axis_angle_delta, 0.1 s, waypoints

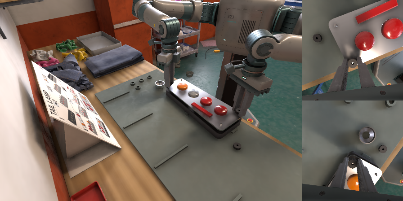R 619 -133 78, 0 0 -100, -100 -10 0, 24. L 630 200 78, 0 0 -100, -52 -86 0, 24. Base. Camera 1211 284 546, -58 -53 -62, -64 77 -7

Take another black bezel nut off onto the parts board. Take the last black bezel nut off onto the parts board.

right position: 0.0 0.0 0.0; rotation: 0.00 0.01 1.00 15.1; gripper: 0.0
left position: 0.0 0.0 0.0; rotation: 0.00 0.00 1.00 15.1; gripper: 0.0
base: 0.0 0.0 0.0
